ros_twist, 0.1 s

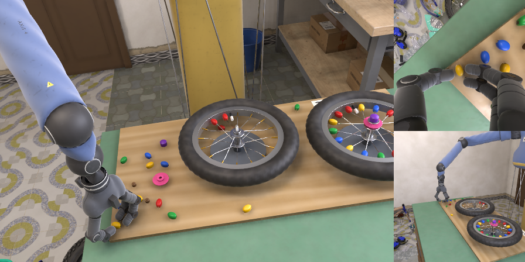R 802 -489 19, 0 0 -100, -65 76 0, 19, tips 0 -22 159, 15 20 160, -15 19 160. Camera 1359 -313 789, -74 9 -67, 22 97 -11

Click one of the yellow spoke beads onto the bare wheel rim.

twist: {linear: {x: 0.000, y: 0.000, z: 0.000}, angular: {x: 0.00, y: 0.00, z: 0.00}}
gripper: {position: 0.017}
thumb: {thumb_x: 0.000, thumb_y: 0.030, thumb_z: 0.000}
index: {index_x: 0.000, index_y: -0.026, index_z: 0.000}
middle: {middle_x: 0.000, middle_y: -0.015, middle_z: 0.007}
